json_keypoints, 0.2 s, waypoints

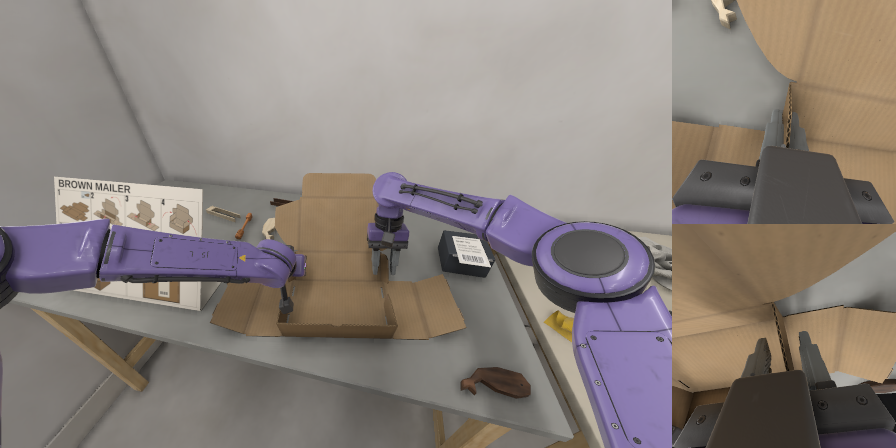R 577 -123 61, -21 0 -98, -2 -100 0, 36. L 591 121 53, 68 -1 -73, -2 -100 0, 6. Base. Head 0 36. Camera 138 1 528, 81 1 -59, 1 -100 0
{"right": {"points": [602.6, -123.4, 178.3, 577.5, -95.2, 61.0, 576.6, -151.1, 61.1]}, "left": {"points": [509.8, 122.8, 140.8, 590.9, 107.9, 52.7, 591.4, 134.3, 52.6]}, "base": [0.0, 0.0, 0.000], "head": [0.008, 0.632]}

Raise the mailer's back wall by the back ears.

{"right": {"points": [602.6, -123.4, 178.0, 577.3, -112.7, 60.7, 577.0, -133.6, 60.8]}, "left": {"points": [509.5, 122.8, 140.0, 591.6, 111.3, 52.7, 592.0, 131.3, 52.7]}}
